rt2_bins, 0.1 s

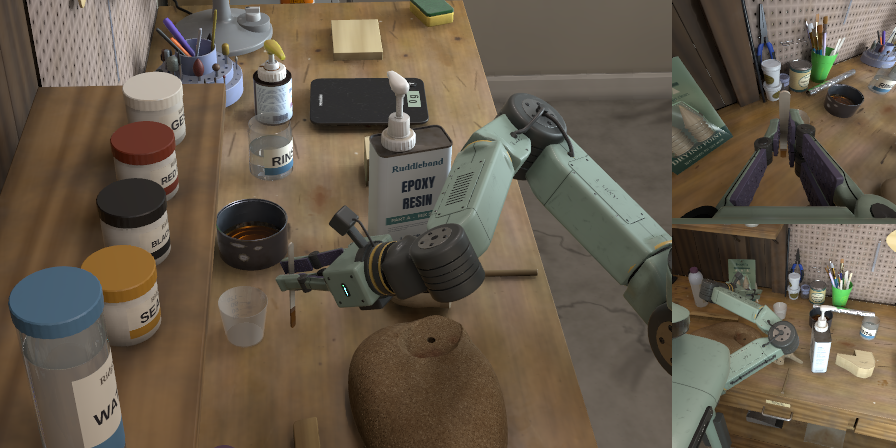R 748 -83 1076, 71 -52 -47, -59 -81 1, 8. Base. Camera 760 1036 1980, -5 -81 -59, -100 6 0

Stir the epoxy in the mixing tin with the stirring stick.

0 128 128 128 128 128 128 255 122 128 128
